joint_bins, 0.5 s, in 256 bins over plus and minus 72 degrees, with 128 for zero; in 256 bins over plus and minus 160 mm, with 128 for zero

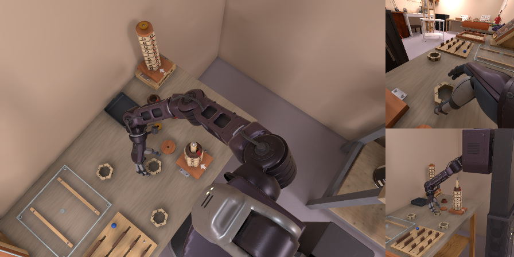R joints 54 18 -93 49 -58 74 109, 375 -39 43, -57 -8 -82, -14 99 0, 72, tips 12 -3 105, 20 81 106, 5 81 106, -8 33 55, -18 33 50. Torso joints 762. Base. Camera 126 27 1083, 20 -25 -95, -79 -61 0

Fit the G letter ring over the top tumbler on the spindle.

124 121 129 112 129 130 119 176 128 138 128 127 122 128 128 122 127 128 128 127 128 128 127 128 128 128 128
